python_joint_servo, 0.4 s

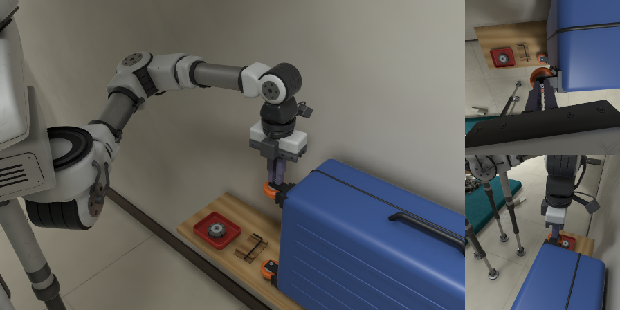R joints -58 101 76 117 74 97 -92, 658 -18 344, 2 0 -100, 50 -87 1, 8. Torso joints 503. Base. Camera 285 -598 878, 34 75 -57, 90 -43 -2
arm.servo_j([-1.010, 1.767, 1.322, 2.044, 1.295, 1.690, -1.601])
arm.gripper.move(0.008)
torso.move(0.503)
base.move(0.000, 0.000, 0.000)

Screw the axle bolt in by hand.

arm.servo_j([-1.001, 1.733, 1.301, 2.044, 1.312, 1.726, -0.610])
arm.gripper.move(0.000)
